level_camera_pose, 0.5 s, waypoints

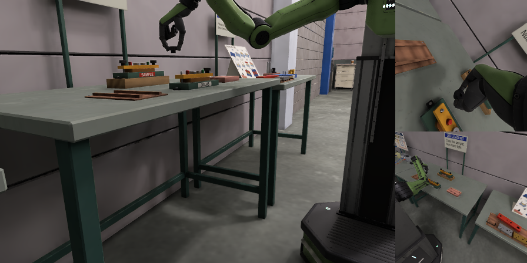R -82 -61 967, 3 98 20, -99 0 16, 12, tips 16 28 124, 16 66 125, 7 45 63, -10 43 56. Base. Camera 944, -1 24 97, 100 2 0
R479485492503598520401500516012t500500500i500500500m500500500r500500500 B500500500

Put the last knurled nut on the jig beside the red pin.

R487489497508598520405501532000t502520494i503481494
